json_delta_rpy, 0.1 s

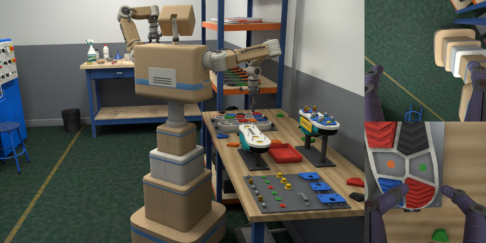R 346 -338 72, 0 0 -100, 84 55 0, 49, tips 0 -33 146, 0 32 147. L 286 372 385, 0 0 -100, 0 -100 0, 126, tips 0 75 146, 0 -74 147. Base. Camera -1619 -1163 649, 79 54 -30, 56 -83 -2

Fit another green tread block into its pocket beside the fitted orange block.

{"right": {"position": {"x": 21.5, "y": -18.1, "z": -0.4}, "rotation": {"roll": 0.1, "pitch": -0.1, "yaw": 0.2}}}
